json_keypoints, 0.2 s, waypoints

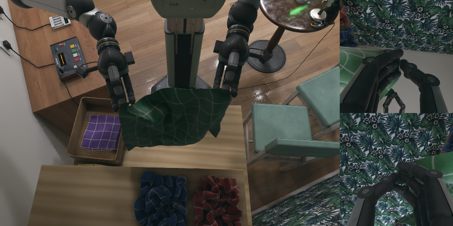R 631 -173 1481, 95 31 -8, -7 -3 -100, 0, tips 0 -5 144, 23 11 145, 0 9 149, -23 -4 144. L 594 83 1480, 96 -26 -9, 8 -2 100, 0, tips 0 13 146, 23 3 145, 0 -2 147, -23 3 145. Base. Camera 873 -38 2008, -38 -3 -93, -2 100 -3
{"right": {"points": [517.7, -211.0, 1489.8, 632.0, -173.0, 1490.7, 630.5, -173.6, 1470.7], "thumb": [0.0, -4.7, 144.2], "index": [23.0, 10.6, 144.7], "middle": [0.0, 8.7, 149.2], "ring": [-23.0, -4.0, 143.9]}, "left": {"points": [478.7, 113.6, 1491.1, 595.1, 82.7, 1490.5, 593.4, 83.2, 1470.5], "thumb": [0.0, 13.5, 146.2], "index": [23.0, 2.7, 145.5], "middle": [0.0, -1.7, 147.4], "ring": [-23.0, 2.5, 145.4]}, "base": [0.0, 0.0, 0.000]}

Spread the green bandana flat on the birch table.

{"right": {"points": [517.5, -213.2, 1489.5, 631.8, -175.3, 1490.5, 630.4, -175.8, 1470.5], "thumb": [0.0, 4.9, 139.4], "index": [23.0, 10.3, 144.5], "middle": [0.0, -4.0, 143.4], "ring": [-23.0, -4.3, 143.8]}, "left": {"points": [478.4, 111.2, 1491.5, 594.8, 80.2, 1490.9, 593.0, 80.8, 1470.7], "thumb": [0.0, 9.7, 144.8], "index": [23.0, 3.3, 145.3], "middle": [0.0, 2.3, 145.4], "ring": [-23.0, 1.9, 145.3]}, "base": [-0.1, 0.4, 0.000]}
